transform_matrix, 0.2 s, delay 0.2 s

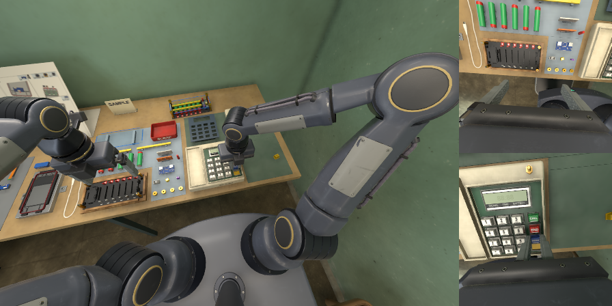R 332 -96 54, 0 0 -100, 2 -100 0, 17. L 301 265 178, 0 0 -100, 0 -100 0, 110. Base. Head -12 57. Camera 40 -14 607, 53 -11 -84, -20 -98 0
right matrix: 1.000 0.016 0.001 0.332 0.016 -1.000 -0.003 -0.096 0.001 0.003 -1.000 0.054; gripper: 0.017
left matrix: 1.000 0.000 -0.002 0.301 0.000 -1.000 0.001 0.265 -0.002 -0.001 -1.000 0.178; gripper: 0.110
base: 0.000 0.000 0.000
head: -0.203 0.999

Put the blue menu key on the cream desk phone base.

right matrix: 1.000 0.016 0.000 0.331 0.016 -1.000 -0.003 -0.096 0.000 0.003 -1.000 0.053; gripper: 0.032
left matrix: 1.000 0.000 -0.001 0.301 0.000 -1.000 0.001 0.265 -0.001 -0.001 -1.000 0.178
